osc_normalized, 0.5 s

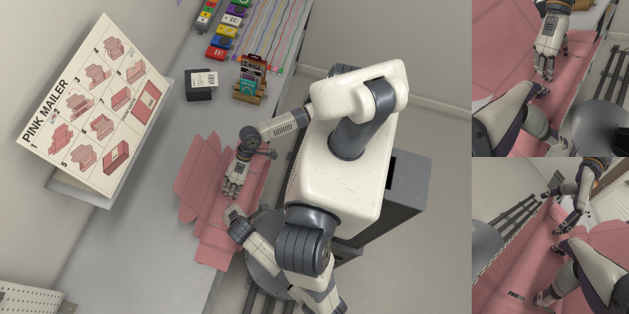R 304 -74 775, 8 2 -100, 2 100 2, 96, tips 15 -12 122, 21 106 124, 4 107 125, -13 107 122, -28 105 102. L 237 60 802, -31 -10 -95, -80 57 20, 96, tips 15 13 123, 21 -106 124, 4 -106 125, -13 -107 122, -28 -104 102. Base. Camera 164 411 2122, 13 -40 -91, -94 -33 1

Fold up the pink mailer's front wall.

[0.000, 0.000, 0.000, 0.000, 0.000, 0.000, -0.84, 0.000, 0.000, 0.000, 0.000, 0.000, 0.000, -0.002, -0.007, -0.001, 0.000, 0.000, 0.000, 0.000, 0.000, 0.000, 0.093, 0.002, -0.058, 0.110, 0.165, -0.002, -0.95, -0.002, -0.008, 0.002, 0.000, 0.000, 0.000, 0.000, 0.000, 0.000, 0.000, 0.000, 0.000, 0.000, 0.000, 0.000, 0.000, 0.000, 0.000]
